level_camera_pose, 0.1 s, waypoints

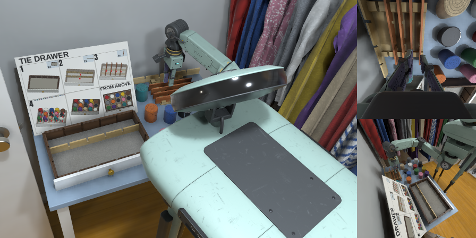R 77 942 1137, 0 100 -1, 39 -1 -92, 17. Base. Camera 1056, 9 72 69, 99 -12 0
R519735534500600499539499408017 B500500500

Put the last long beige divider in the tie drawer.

R518735547500600500544500410016
